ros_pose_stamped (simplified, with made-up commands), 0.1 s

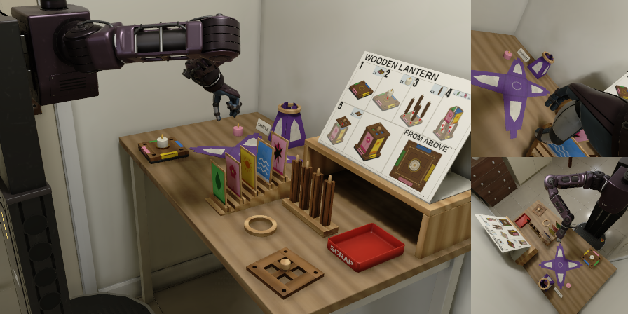R 473 -143 1017, 2 -2 -100, 100 6 2, 41, tips 13 13 104, 20 66 105, 5 66 105, -8 34 55, -18 33 51. Base. Camera -301 -1254 1512, 53 73 -42, 81 -59 1
pose: {position: {x: 0.4729, y: -0.1429, z: 1.0168}, orientation: {x: 0.685, y: 0.728, z: 0.001, w: 0.013}}
gripper: {position: 0.0408}
thumb: {thumb_x: 0.0127, thumb_y: 0.0126, thumb_z: 0.1040}
index: {index_x: 0.0199, index_y: 0.0657, index_z: 0.1050}
middle: {middle_x: 0.0055, middle_y: 0.0663, middle_z: 0.1048}
ring: {ring_x: -0.0080, ring_y: 0.0343, ring_z: 0.0552}
little: {little_x: -0.0180, little_y: 0.0330, little_z: 0.0506}
base: {forward: 0.0000, left: 0.0000, turn_left: 0.000}

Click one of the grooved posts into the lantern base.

pose: {position: {x: 0.4855, y: -0.1968, z: 1.0143}, orientation: {x: 0.698, y: 0.716, z: 0.001, w: 0.012}}
gripper: {position: 0.0410}
thumb: {thumb_x: 0.0128, thumb_y: 0.0124, thumb_z: 0.1040}
index: {index_x: 0.0199, index_y: 0.0661, index_z: 0.1053}
middle: {middle_x: 0.0054, middle_y: 0.0655, middle_z: 0.1050}
ring: {ring_x: -0.0081, ring_y: 0.0345, ring_z: 0.0551}
little: {little_x: -0.0179, little_y: 0.0330, little_z: 0.0507}
base: {forward: -0.0002, left: 0.0000, turn_left: 0.000}
